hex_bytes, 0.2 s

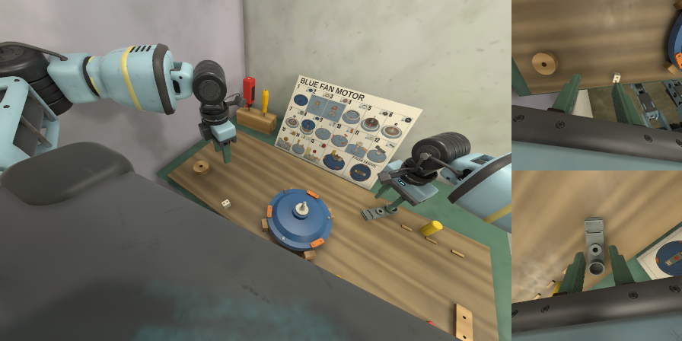R 390 481 281, -1 100 0, -39 0 92, 34. L -99 388 391, -1 100 -1, 56 0 -83, 47. Base. Camera 576, 0 77 64, 100 0 0

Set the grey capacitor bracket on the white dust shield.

7877F88BF7FB8009018E7800800800800800800928800800800
